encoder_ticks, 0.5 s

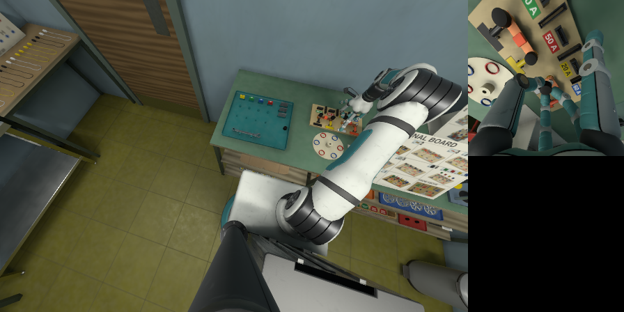R joints 23 55 70 0 55 64, 677 -256 81, 0 0 -100, 6 -100 0, 17, tips 0 -17 147, 95 -31 143, 9 14 147, -11 13 147, -95 -31 143. Torso joints 698. Base. Camera -3 200 818, 35 10 -93, 28 -96 0
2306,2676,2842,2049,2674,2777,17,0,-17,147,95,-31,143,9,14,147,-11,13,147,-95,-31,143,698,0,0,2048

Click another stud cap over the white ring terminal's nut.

2320,2695,2818,2046,2675,2765,3,0,-10,144,99,-32,140,6,8,144,-7,7,144,-99,-33,140,698,0,0,2048
